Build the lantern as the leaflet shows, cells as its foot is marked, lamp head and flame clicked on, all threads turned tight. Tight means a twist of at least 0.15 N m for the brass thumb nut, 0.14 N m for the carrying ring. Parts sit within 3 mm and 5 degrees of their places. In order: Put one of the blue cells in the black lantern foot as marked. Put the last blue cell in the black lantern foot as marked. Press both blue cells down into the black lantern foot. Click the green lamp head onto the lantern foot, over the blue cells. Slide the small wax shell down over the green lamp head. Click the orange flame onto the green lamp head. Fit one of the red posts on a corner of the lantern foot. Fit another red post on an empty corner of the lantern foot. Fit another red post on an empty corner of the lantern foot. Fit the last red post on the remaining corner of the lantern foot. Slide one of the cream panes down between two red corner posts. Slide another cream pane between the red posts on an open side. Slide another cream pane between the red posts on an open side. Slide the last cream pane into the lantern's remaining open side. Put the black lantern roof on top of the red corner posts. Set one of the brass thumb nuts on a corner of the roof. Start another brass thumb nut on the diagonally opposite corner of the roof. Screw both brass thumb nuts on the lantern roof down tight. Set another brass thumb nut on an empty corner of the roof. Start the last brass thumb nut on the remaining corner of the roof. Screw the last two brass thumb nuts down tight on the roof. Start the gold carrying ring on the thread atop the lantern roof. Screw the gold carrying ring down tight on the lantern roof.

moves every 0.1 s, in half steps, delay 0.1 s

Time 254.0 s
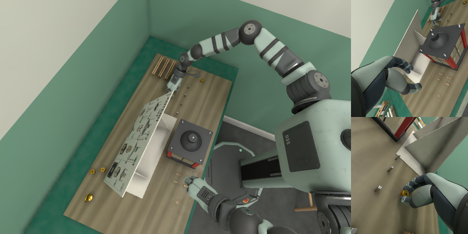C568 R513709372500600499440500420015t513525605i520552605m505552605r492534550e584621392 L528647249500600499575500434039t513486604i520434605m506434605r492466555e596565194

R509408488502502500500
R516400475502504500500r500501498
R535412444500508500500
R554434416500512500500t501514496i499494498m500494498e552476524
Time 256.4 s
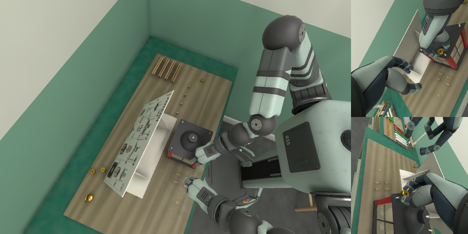C568 R537667275499600500408499461014t513525604i520552605m505552606r492536546e572577337 L528647249500600499575500434039t513486604i520434605m506434605r492466555e596565194

R504508501
hold
Rt501513496i499494498m500494497
Rt500511498i499495499m500495498
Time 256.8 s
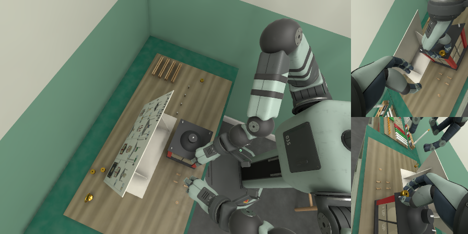C568 R537668275499600500408499461014t513525604i520552605m505552605r492536546e571578336 L528647248500600499575500434039t513486604i520434605m506434605r492466555e596565194

hold
hold
Rt501511497
hold
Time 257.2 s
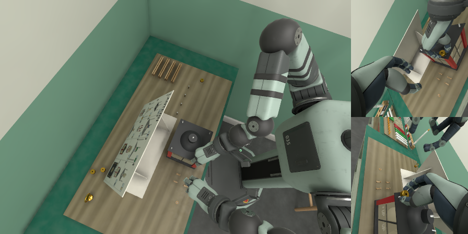C568 R537668275499600500408499461015t512524605i520552606m505552606r492536546e571578336 L528647248500600499575500434039t513486604i520434605m506434605r492466555e596565194

hold
hold
R502498502
R501498504
hold
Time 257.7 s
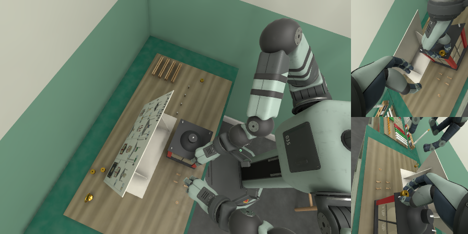C568 R537668275499600500408499461015t513525605i520552606m505552606r492536546e571578337 L528647248500600499575500434039t513486604i520434605m506434605r492466555e596565194

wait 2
R505498503
R505498503500500498500
R505498503
hold
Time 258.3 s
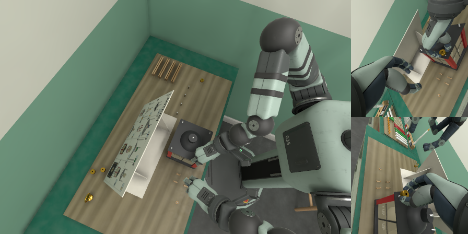C568 R537668275500600500408500461015t513525605i520552606m505552606r492536546e571578337 L528647248500600499575500434039t513486604i520434605m506434605r492466555e596565194

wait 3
R502500500
R504502501498500498500
R504504501
R502504502
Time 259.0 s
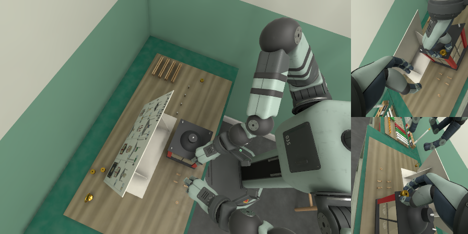C568 R538668275501600500408501461015t513525605i520552606m505552606r492536546e571578337 L528647248500600499575500434039t513486604i520434605m506434605r492466555e596565194

R502504502
R502506502
R504506501
R502508500
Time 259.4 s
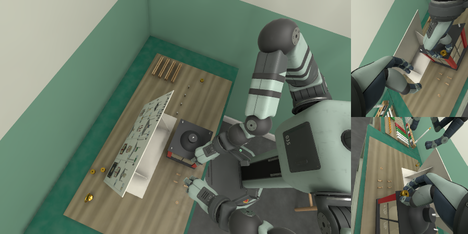C568 R538670275501600500408501461015t513525605i520552606m505552606r492536546e571579337 L528647248500600499575500434039t513486604i520434605m506434605r492466555e596565194

R502508502
R502508502
hold
R502502502
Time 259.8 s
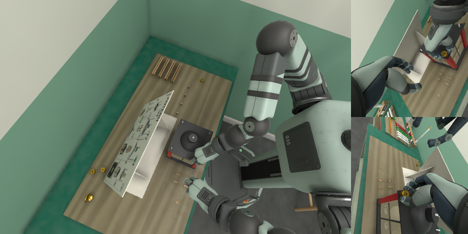C568 R538671275501600499408501461015t513524605i520552606m505552605r492536546e570580337 L528647248500600499575500434039t513486604i520434605m506434605r492466555e596565194

Rt501513496i499494498
Rt501514496i499493498m500494498
Rt501515495i499493497
Rt501508498i499496499m500497499
Rt500499500i500501500m499500500
Rm500501500
Ri500501500m500501500
Rt500499500i500501500m500501500
Ri500502500m500502500
Rt500495500i500506500m500505500
Rt500493500i500508500m500508500r500499504
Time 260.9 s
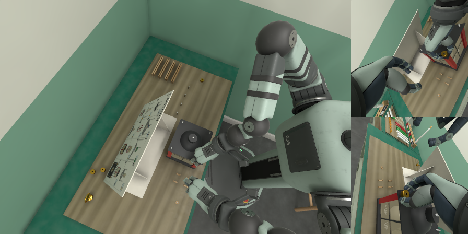C568 R537671276501600500408501461021t513521605i520555605m505555605r492536546e570580337 L528647248500600499575500434039t513486604i520434605m506434605r492466555e596565194

Rt500491500i500510500m500510500r500499505
Ri500508500m500508500r500500505
Rr500499505
Rt500499500i500502500
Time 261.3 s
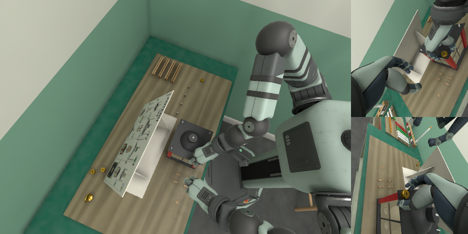C568 R537671276501600500408501461040t512513605i520565606m505565606r492535552e570580337 L528647248500600499575500434039t513486604i520434605m506434605r492466555e596565194

Rr500499503
Rr500499502
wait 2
R504492501
R504478501
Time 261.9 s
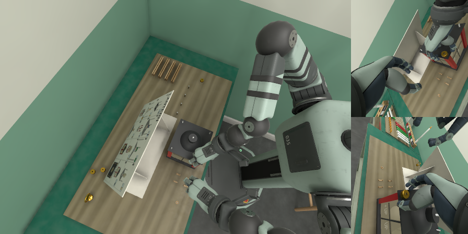C568 R538671275501600500408501461040t512513605i520566606m505566606r492534556e570580337 L528647248500600499575500434039t513486604i520434605m506434605r492466555e596565194

R502460500
R502442502e520478519
R505436515500494500500e526478541
R509440541500486500500
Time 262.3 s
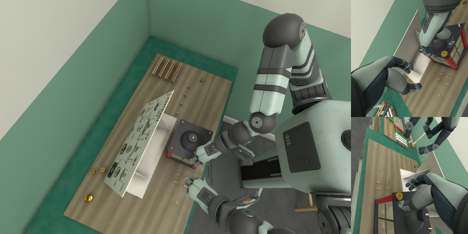C568 R538661276501600500408501460040t512513605i520566606m505566606r492534556e574575341 L528647248500600499575500434039t513486604i520434605m506434605r492466555e596565194

R513462572500474500500
R516492604500464500500
R518514621500458500500
R520520623500456500500e550572653
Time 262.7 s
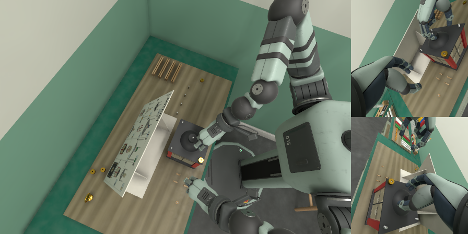C568 R541658295501600500420501440040t512513605i520566606m505566606r492534556e583578368 L528647248500600499575500434039t513486604i520434605m506434605r492466555e596565194

R520520621500454500500
R519520619500454500500
R519520619500456500500
R518522621500456500500
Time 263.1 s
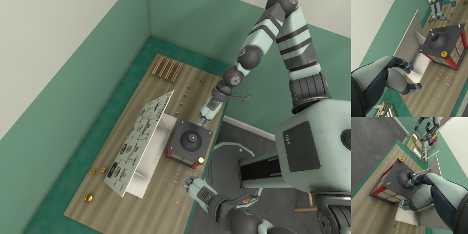C568 R545662320501600500443500418040t512513605i520566606m505566606r492534556e598595393 L528647249500600499575500434039t513486604i520434605m506434605r492466555e596565194

R519528619500456500500
R517536615502456502500
R516546610502456502500
R515554608502458500500
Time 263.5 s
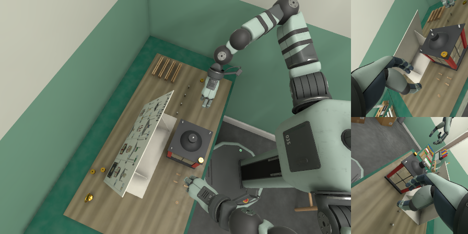C568 R548670344501600499472499404040t512513605i520566606m505566606r492534556e609606402 L528647249500600499575500434039t513486604i520434605m506434605r492466555e596565194

R515558606502460500500e501522506
R518560604502460500500e488510499
R518560604500460500500
R516558604502460502500
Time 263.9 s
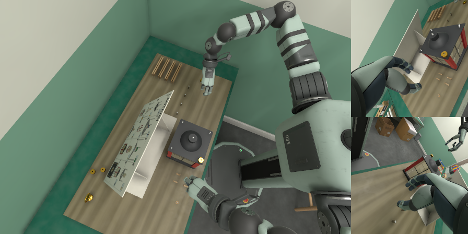C568 R551683366501600499500499400040t512513605i520566606m505566606r492534556e608609402 L528647249500600499575500434039t513486604i520434605m506434605r492466555e596565194

R514560603502460502500
R514562603502460502500e423472460
R515558600502462502500e417472451
R515550589502466502500e424492454
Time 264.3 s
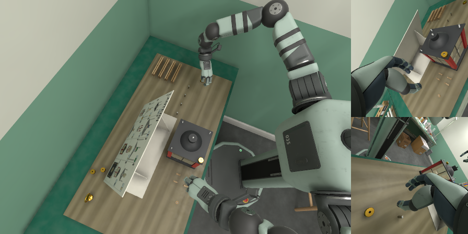C568 R554696388500600499527499404040t512513605i520566606m505566606r492534556e594604395 L528647249500600499575500434039t513486604i520434605m506434605r492466555e596565194

R514546567502474500500e445518471
R510546539502486500500e466534488
R505540515e480530496
R503528503
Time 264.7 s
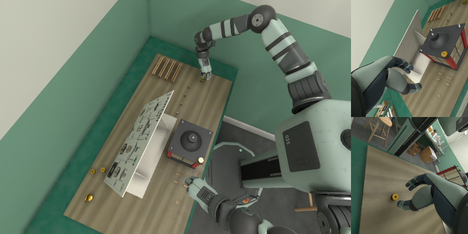C568 R556706398500600499538499408040t512513605i520566606m505566606r492534556e586608391 L528647249500600499575500434039t513486604i520434605m506434605r492466555e596565194

R502512498
R501502496500500500500
hold
hold
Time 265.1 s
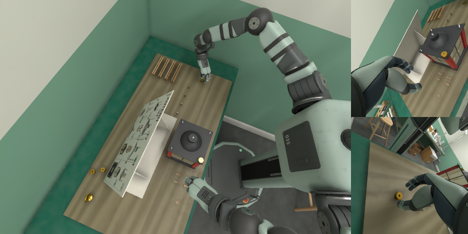C568 R556707398501600499538499408040t512513605i520566606m505566606r492534556e585610391 L528647249500600499575500434039t513486604i520434605m506434605r492466555e596565194

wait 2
R502498498
hold
R503498497
R503498495
hold
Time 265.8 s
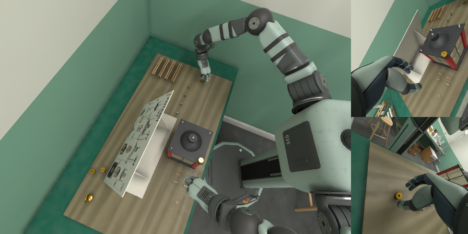C568 R556707398501600499538499408040t512513605i520566606m505566606r492534556e585609391 L528647249500600499575500434039t513486604i520434605m506434605r492466555e596565194

hold
hold
R500508498t500505500i500496500m500496500
R503520497500498502500t500506500i500494500m500495500
R503528497m500495500
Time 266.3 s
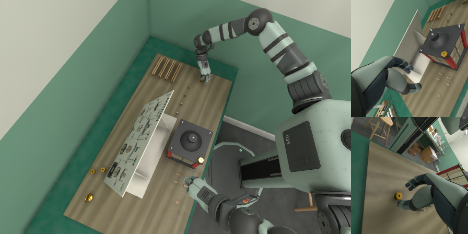C568 R556710398500600499539499408034t513516605i520563606m505563606r492534556e585611391 L528647249500600499575500434039t513486604i520434605m506434605r492466555e596565194

R503526497t500506500i500494500m500495500
R502522498t500506500i500494500m500495500
R502514498t500506500i500494500m500494500
R502506498t500506500i500494500m500494500
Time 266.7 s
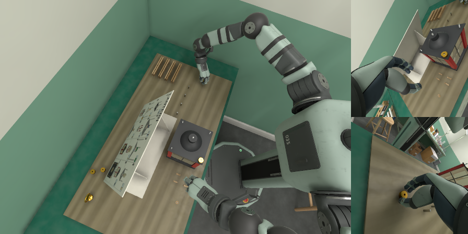C568 R556714398500600499539499408021t513522605i520555606m505557606r492534556e584615391 L528647249500600499575500434039t513486604i520434605m506434605r492466555e596565194

Rt500506500i500494500m501494500
Rt500501500m501494500
Rt500506498i500497499m500498499
Rt501512496i499496498m499497497r500500498
